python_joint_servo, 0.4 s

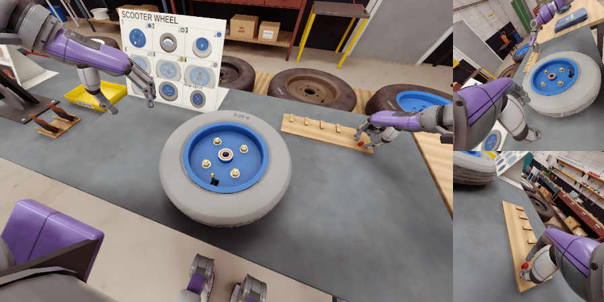R joints 110 54 -86 68 111 -53 -46, 622 -299 27, 0 0 -100, 65 76 0, 10, tips 15 29 125, 15 65 126, 6 44 74, -10 40 66. L joints 149 99 -96 125 112 -74 -22, 373 317 197, 0 0 -100, -64 76 0, 60, tips 15 -9 124, 21 -85 125, 4 -84 125, -12 -85 122. Torso joints 343. Base. Head 19 55. Camera 179 24 412, 55 19 -81, 33 -94 0
right.servo_j([1.921, 0.949, -1.502, 1.195, 1.946, -0.926, -0.805])
right.gripper.move(0.010)
right.move_thumb(0.015, 0.029, 0.125)
right.move_index(0.015, 0.065, 0.126)
right.move_middle(0.006, 0.044, 0.074)
right.move_ring(-0.010, 0.040, 0.066)
left.servo_j([2.592, 1.731, -1.670, 2.179, 1.961, -1.299, -0.386])
left.gripper.move(0.060)
left.move_thumb(0.015, -0.009, 0.124)
left.move_index(0.021, -0.085, 0.125)
left.move_middle(0.004, -0.084, 0.125)
left.move_ring(-0.012, -0.085, 0.122)
torso.move(0.343)
base.move(0.000, 0.000, 0.000)
head.move(0.333, 0.952)

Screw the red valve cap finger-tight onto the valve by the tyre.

right.servo_j([1.914, 0.947, -1.501, 1.193, 1.945, -0.920, -0.809])
right.gripper.move(0.009)
right.move_thumb(0.015, 0.032, 0.125)
right.move_index(0.015, 0.063, 0.126)
right.move_middle(0.006, 0.044, 0.075)
right.move_ring(-0.010, 0.040, 0.067)
left.move_ring(-0.012, -0.084, 0.122)
